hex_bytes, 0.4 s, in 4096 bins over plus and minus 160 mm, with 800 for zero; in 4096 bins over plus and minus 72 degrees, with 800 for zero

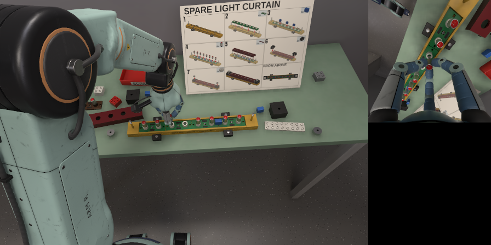R -93 641 424, 0 100 0, -4 0 100, 12, tips 0 -14 146, 11 7 147, -13 7 146. Base. Camera 722, -6 85 53, 100 7 0

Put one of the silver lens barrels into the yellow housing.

8007FE893800800800FFF800800800800800800800800800800800800
